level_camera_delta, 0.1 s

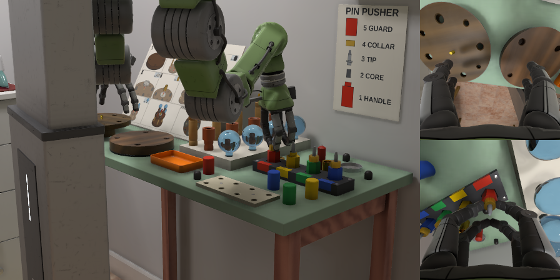R 174 377 1421, 14 99 4, -30 0 95, 17, tips 18 -16 146, 18 16 147, -18 5 143, -18 -6 143. L -283 339 1710, 0 100 0, 77 0 -64, 126, tips 18 74 147, 18 -74 147, -18 -74 147, -18 74 147. Base. Camera 448, 0 25 97, 100 0 0

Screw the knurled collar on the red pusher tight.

R501501492500556500485t500516493i500476490m500488493r500513493 L500500500 B500500500
